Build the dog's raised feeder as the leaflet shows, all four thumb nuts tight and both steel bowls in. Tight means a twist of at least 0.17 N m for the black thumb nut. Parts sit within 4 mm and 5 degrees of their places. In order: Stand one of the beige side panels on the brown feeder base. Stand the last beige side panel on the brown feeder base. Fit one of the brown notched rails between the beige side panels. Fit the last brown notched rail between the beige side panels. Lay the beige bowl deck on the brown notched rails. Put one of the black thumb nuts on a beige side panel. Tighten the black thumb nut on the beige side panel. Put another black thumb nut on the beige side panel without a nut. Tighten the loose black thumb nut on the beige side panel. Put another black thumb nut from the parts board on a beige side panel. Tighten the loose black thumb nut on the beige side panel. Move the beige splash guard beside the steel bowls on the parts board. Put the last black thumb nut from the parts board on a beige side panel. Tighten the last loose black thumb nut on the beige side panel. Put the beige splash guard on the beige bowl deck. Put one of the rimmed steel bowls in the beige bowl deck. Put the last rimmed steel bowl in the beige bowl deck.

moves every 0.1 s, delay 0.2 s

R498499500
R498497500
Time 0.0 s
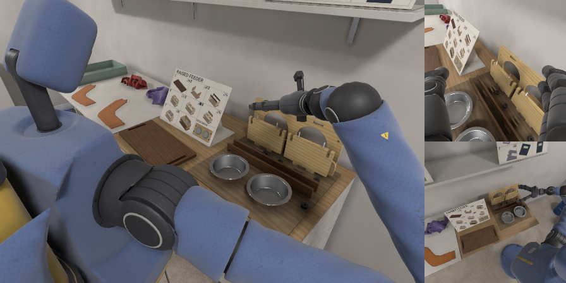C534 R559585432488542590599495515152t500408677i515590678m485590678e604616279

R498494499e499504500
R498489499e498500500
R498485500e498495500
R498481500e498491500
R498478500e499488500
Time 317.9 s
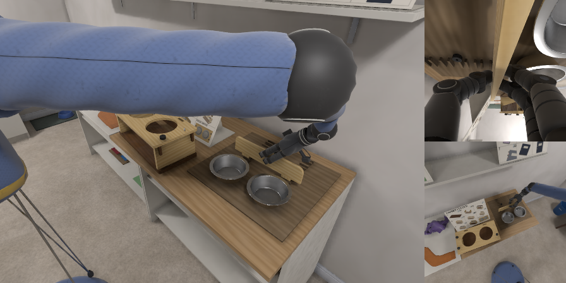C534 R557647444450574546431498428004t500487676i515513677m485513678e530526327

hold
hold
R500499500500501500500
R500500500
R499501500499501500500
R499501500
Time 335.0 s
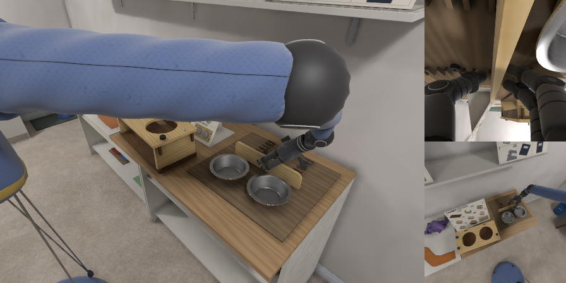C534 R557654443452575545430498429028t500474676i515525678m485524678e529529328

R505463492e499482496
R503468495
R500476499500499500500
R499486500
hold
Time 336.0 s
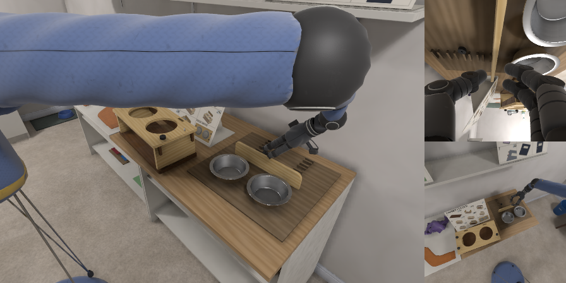C534 R560636440452575545430498428028t500474676i515525678m485524678e529519323

Rt500449503i500549503m500549503
Rt500446497i500551498m500551498
Rt500460494i500536496
Rt500481495i500522495m500522495
Rt500493497i500511497
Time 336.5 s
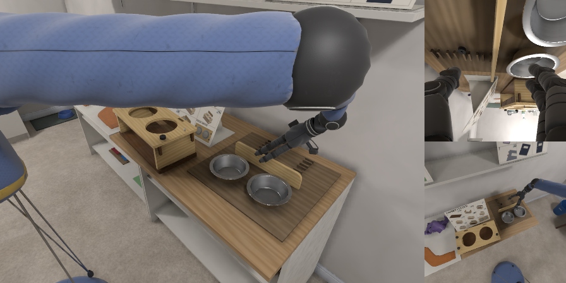C534 R560636440452575545430498428133t500420681i515575682m485575682e529519323

hold
Rt500498499
hold
hold
Rt500501500
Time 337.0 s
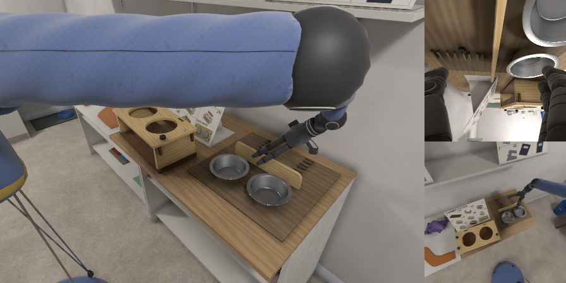C534 R560636440452575545430498428152t500407676i515590678m485590678e529519323

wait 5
Rt500505500i500496500m500496500
Rt500513500i500488500m500489500
Rm500489500
Rt500510499i500490499m500490499
Rt500507500i500490500m500490500
Rt500506500i500489500m500489500
Rt500506500i500488500m500489500
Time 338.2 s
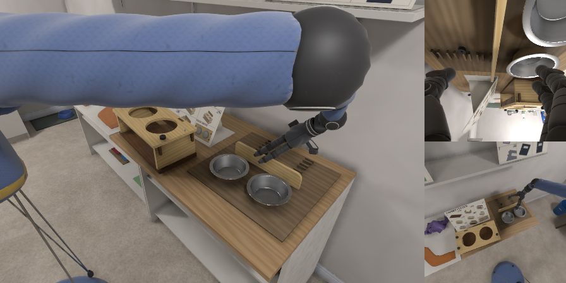C534 R560636440452575545430498428134t500421677i515578678m485578679e529519323

Rt500506500i500489500m500489500
Rt500507500i500489500m500489500
Rt500508500i500488500m500489500
Rt500508500i500488500m500489500
Rt500509500i500488500m500489500
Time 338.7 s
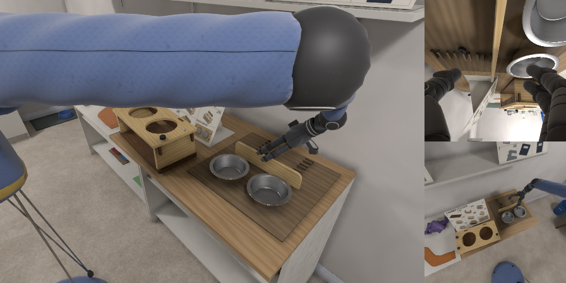C534 R560636440452575545430498428107t500431677i515561678m485561678e529519323

Rt500509500i500488500m500488500
Rt500509500i500488500m500488500
Rt500509500i500488500m500488500
Rt500510500i500488500m500488500
Rt500512500i500489500m500488500
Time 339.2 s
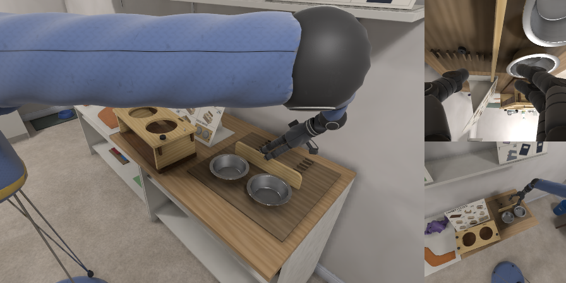C534 R560636440452575545430498428077t500444677i515543678m485544678e529519323

Rt500512500i500494500m500494500
Rt500512500i500496500m500495500
Rt500512500
Rt500503499i500496499m500495499
Rt500509497i500491497m500490497
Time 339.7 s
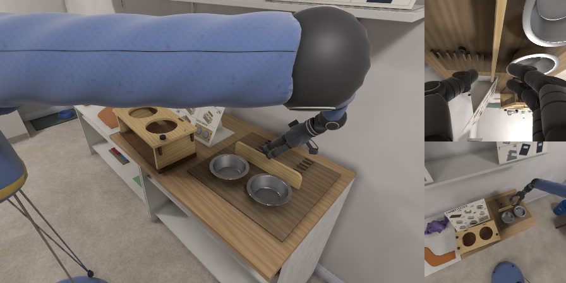C534 R560636440452575545430498428047t500461677i515530678m485531678e529519323

R499497499t500503499i500498499m500498499
R502489496501501500500t500510498i500495499m500495499
R506482492501502500500t500499502i500505502m500505502
R507480490501502499500t500499501
R505485493501502499500t500497502m500505501
